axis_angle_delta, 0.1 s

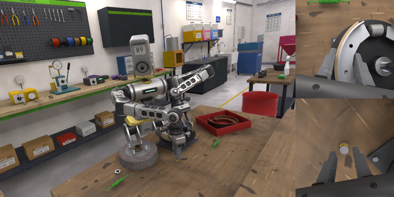R 575 -104 38, 0 0 -100, -98 19 0, 31. L 424 75 91, 56 2 -83, 2 -100 0, 32. Base. Camera 1226 -518 567, -88 39 -28, 43 90 -10

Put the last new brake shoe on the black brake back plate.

right position: 0.0 0.0 -1.1; rotation: 0.28 -0.74 0.61 0.7
left position: -0.1 0.0 -0.8; rotation: -0.47 0.78 -0.41 0.1; gripper: 2.3
base: 0.0 0.0 0.0
